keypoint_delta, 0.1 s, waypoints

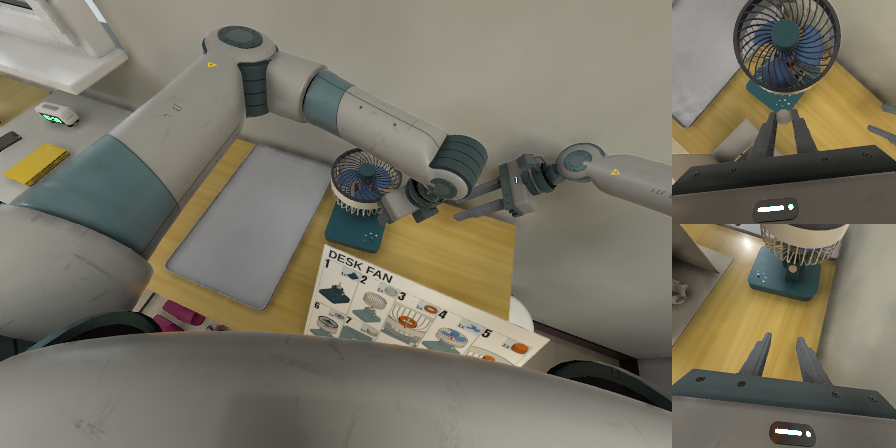R 335 602 390, -58 80 12, 20 0 98, 46. L 123 527 318, -15 95 27, 88 1 48, 27. Base. Head 6 60. Camera 1502, 0 87 49, 100 0 0

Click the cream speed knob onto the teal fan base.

R499499501500501498500502498 L500564499474496497519497521 B500500500 E498498
